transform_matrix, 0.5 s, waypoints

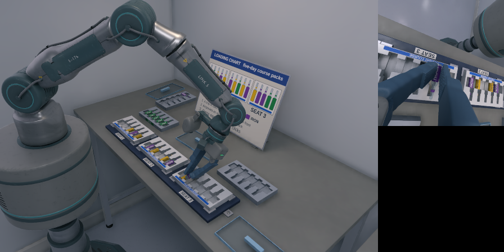R 304 -431 68, -46 28 -84, 16 96 23, 10. Base. Camera -257 -972 718, 61 60 -52, 69 -72 -1
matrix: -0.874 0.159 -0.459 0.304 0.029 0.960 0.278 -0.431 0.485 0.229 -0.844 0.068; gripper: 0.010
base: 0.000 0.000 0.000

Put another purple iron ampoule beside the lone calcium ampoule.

matrix: -0.874 0.167 -0.456 0.307 0.038 0.960 0.278 -0.429 0.484 0.226 -0.845 0.041; gripper: 0.007
base: 0.000 0.001 0.000
